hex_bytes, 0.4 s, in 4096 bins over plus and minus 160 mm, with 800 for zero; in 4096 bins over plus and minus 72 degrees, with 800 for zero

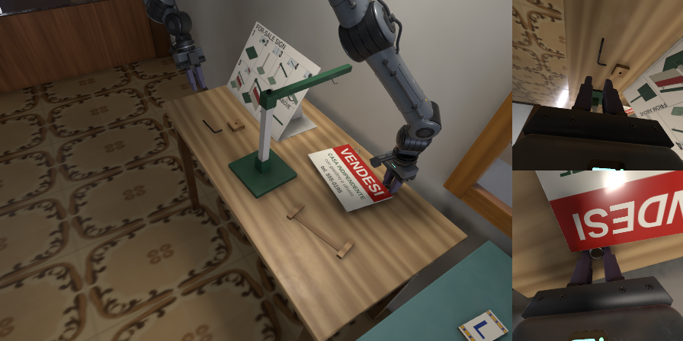R 458 769 653, 6 100 3, -35 0 94, 24. L -192 627 986, 25 91 -34, 81 -1 58, 22. Base. Camera 790, 2 74 68, 100 -3 0

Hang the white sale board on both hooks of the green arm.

8477F563D8066AC7F7FFD800800800800800800C39800800800
